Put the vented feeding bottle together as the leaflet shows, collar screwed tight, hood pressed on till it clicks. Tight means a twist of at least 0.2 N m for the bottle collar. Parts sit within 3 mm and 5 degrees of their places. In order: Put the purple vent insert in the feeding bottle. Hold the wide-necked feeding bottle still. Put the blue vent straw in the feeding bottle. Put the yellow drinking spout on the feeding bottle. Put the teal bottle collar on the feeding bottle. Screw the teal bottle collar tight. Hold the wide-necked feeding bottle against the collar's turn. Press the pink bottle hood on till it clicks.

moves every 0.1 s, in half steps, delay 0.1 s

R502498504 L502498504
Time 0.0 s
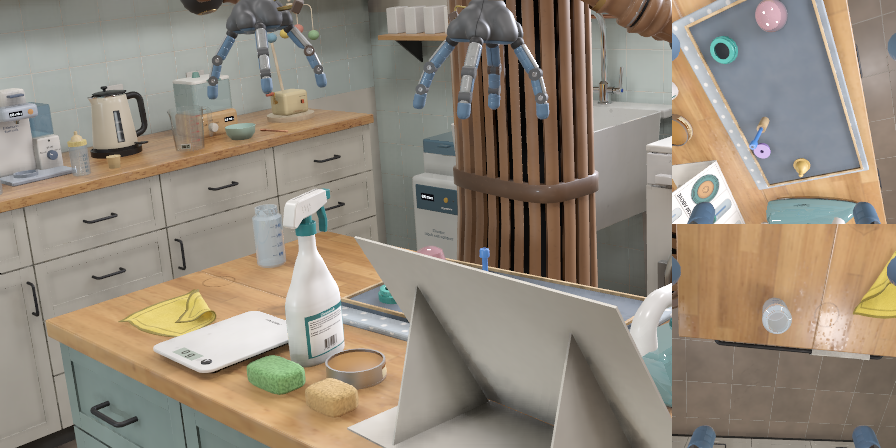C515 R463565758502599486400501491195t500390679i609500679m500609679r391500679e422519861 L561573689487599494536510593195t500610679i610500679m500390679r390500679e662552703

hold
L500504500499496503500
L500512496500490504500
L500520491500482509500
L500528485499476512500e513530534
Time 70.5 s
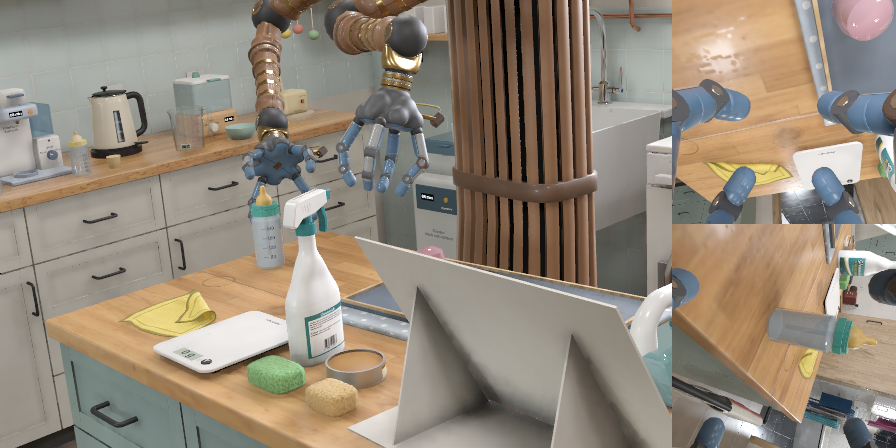C515 R461633806510542410433436462170t500405679i594500679m500595679r406500679e455542954 L517612717474594477594520474078t500549679i549500679m500451679r451500679e506543831

L573536453500464504500e483520448
L569544455500468504500e486526447
L559556462501474506500e492530449
L547562472501478506500e498528457
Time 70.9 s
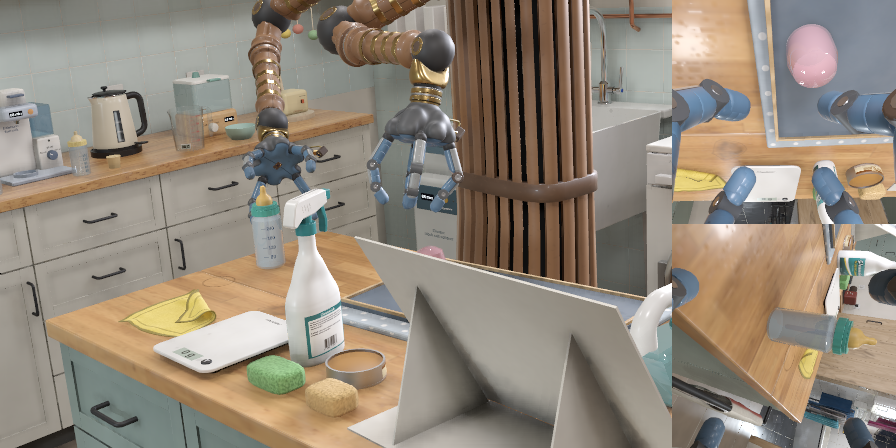C515 R461633806510542410433436462170t500405679i594500679m500595679r406500679e455542954 L532621707477593472597524499078t500549679i549500679m500451679r451500679e502549818

L528552485502486504500
L511534495501494502500
L503518501
hold
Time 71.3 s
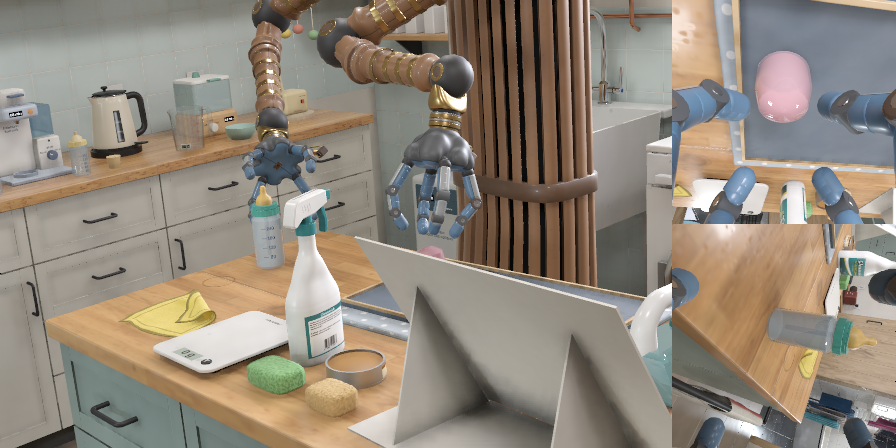C515 R461633806510542410433436462170t500405679i594500679m500595679r406500679e455542954 L536631704476593471596527508078t500549679i549500679m500451679r451500679e503552814

hold
hold
L504500498
hold
hold
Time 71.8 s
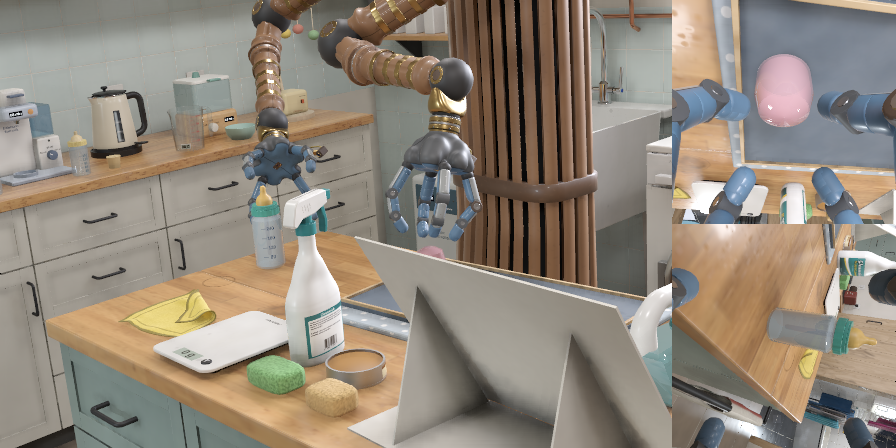C515 R461633806510542410433436462170t500405679i594500679m500595679r406500679e455542954 L536631704477593470596527508078t500549679i549500679m500451679r451500679e503552814

R505498497
hold
hold
hold
L502510499t500499500m500501500r502500500
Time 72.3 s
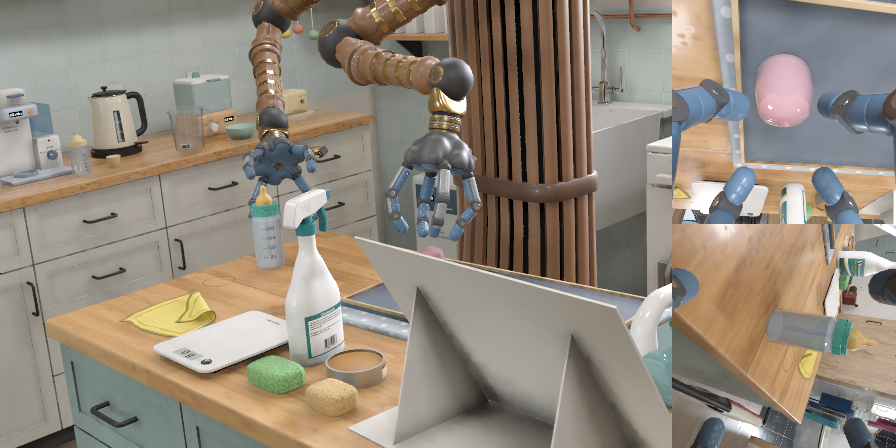C515 R461633806510542410433436462170t500405679i594500679m500595679r406500679e455542954 L536631704477593470596527508078t500549679i549500679m500451679r451500679e503552814

L502524499t500494498i493500498m500508498r509500497
L504536500t500498500i498500500m500502500r503500500
L504542498t500496499i494500499m500506499r507500499e505510502
L502544499t500490497i486500496m500513496r514500496e506510499
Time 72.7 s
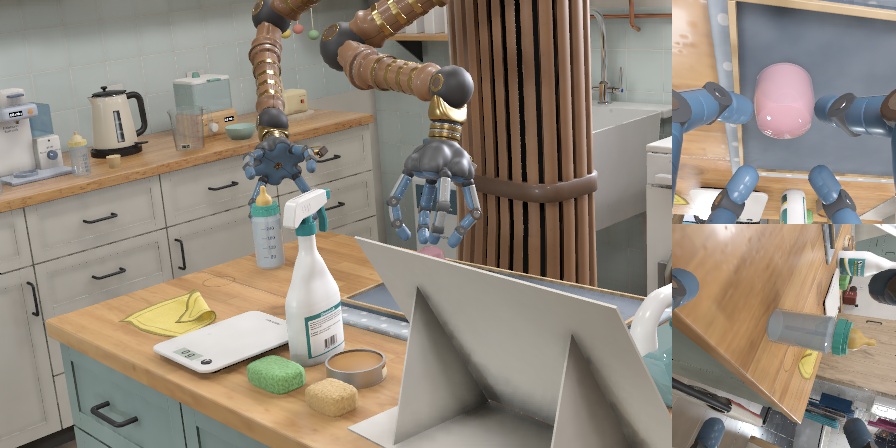C515 R461633806510542410433436462170t500405679i594500679m500595679r406500679e455542954 L536637704477593470596527508070t500546678i545500678m500455678r456500678e505555814

L503544501t500500501i501500501m500499501r498500501e507512501
L504534500
L503524501t500506502i509500503r490501502
L502512499i504500501m500496501r496501501
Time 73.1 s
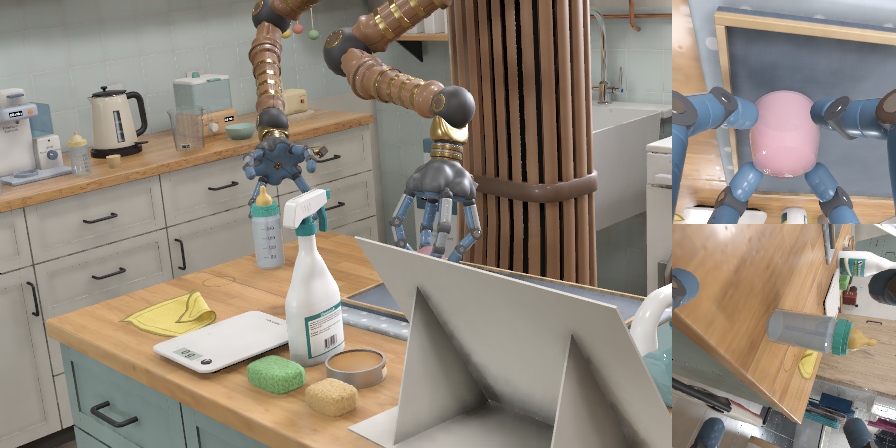C515 R461633806511542410433436462170t500405679i594500679m500595679r406500679e455542954 L536645704477593470596527508068t500544679i544500679m500457679r456500679e506558814

Li501500500r499500500
hold
Lt500497500i497500500m500503500r503500500
Lt500495500i495500500m500506500r506500500
Lt500495500i495500500
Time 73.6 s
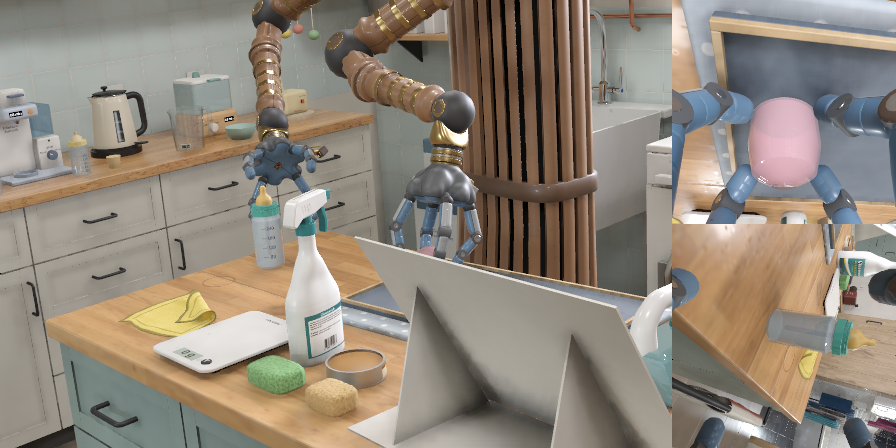C515 R461633806510542410433436462170t500405679i594500679m500595679r406500679e455542954 L536646704477593470596527508066t500543679i544500679m500457679r456500679e506558814

Lt500495500i495500500m500506500r506500500
Lt500495500i495500500m500506500r506500500
Lt500498500i495500500m500506500r506500500
Lt500501500i495500500m500501500r501500500
